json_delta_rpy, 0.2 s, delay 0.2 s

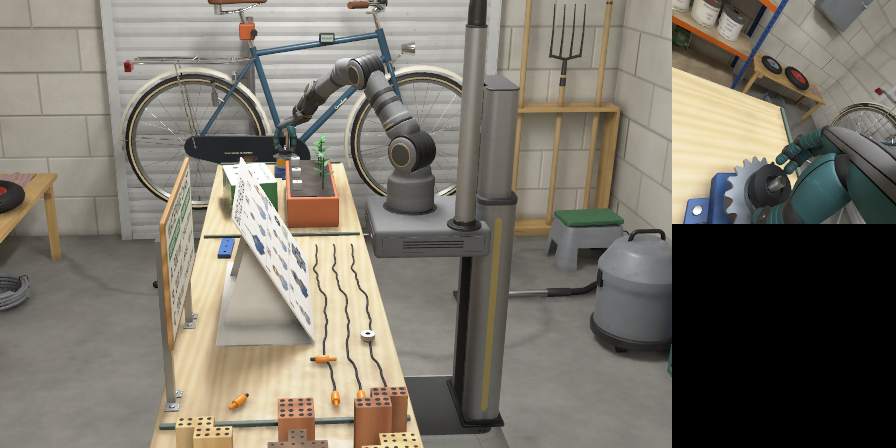R 406 -440 92, 6 5 -100, 77 -64 1, 46, tips 12 10 105, 20 69 106, 5 68 105. Base. Camera 387 2122 766, -5 -94 -34, -100 6 0

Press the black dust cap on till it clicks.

{"arm": {"position": {"x": 0.3, "y": 0.4, "z": 2.2}, "rotation": {"roll": -0.5, "pitch": 0.5, "yaw": 0.0}, "grip": 0.58}}
